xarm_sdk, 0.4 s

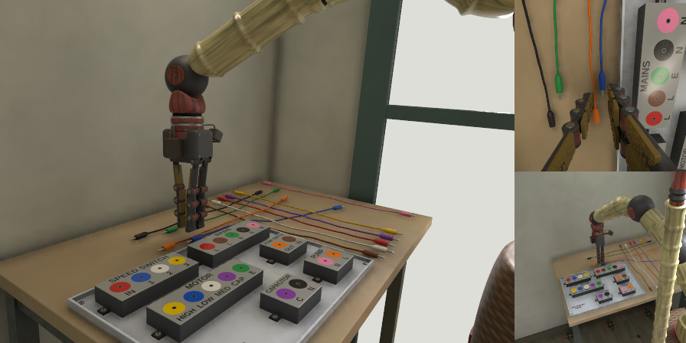R 677 293 51, -8 3 -100, -98 -16 8, 22. Camera 107 736 316, 65 -73 -22, -74 -67 6
arm.set_servo_cartesian([677.4, 292.8, 50.6, 175.5, 2.4, -81.0])
arm.set_gripper_position(141)

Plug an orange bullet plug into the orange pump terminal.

arm.set_servo_cartesian([673.8, 346.3, 52.6, 179.3, 8.5, -82.6])
arm.set_gripper_position(140)
